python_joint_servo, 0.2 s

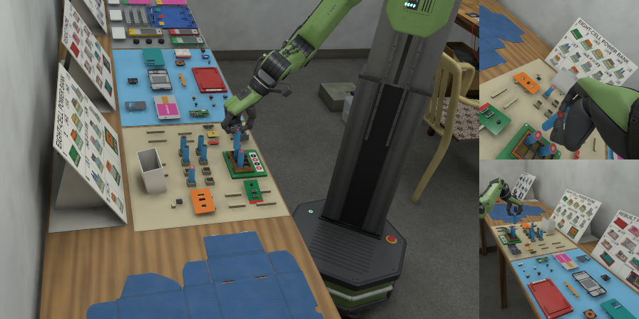R joints 9 26 100 -82 46, 511 -370 140, 0 0 -100, 73 -69 0, 5, tips 18 32 106, 18 61 108, 7 45 63, -10 43 56. Torso joints 829. Base. Camera 1647 34 922, -77 -26 -59, -39 92 10
arm.servo_j([0.153, 0.453, 1.749, -1.429, 0.799])
arm.gripper.move(0.005)
arm.move_thumb(0.018, 0.032, 0.106)
arm.move_index(0.018, 0.061, 0.108)
arm.move_middle(0.007, 0.045, 0.063)
arm.move_ring(-0.010, 0.043, 0.056)
torso.move(0.829)
base.move(0.000, 0.000, 0.000)

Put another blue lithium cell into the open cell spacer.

arm.servo_j([0.157, 0.449, 1.743, -1.435, 0.794])
arm.gripper.move(0.000)
arm.move_thumb(0.018, 0.038, 0.103)
arm.move_index(0.019, 0.054, 0.104)
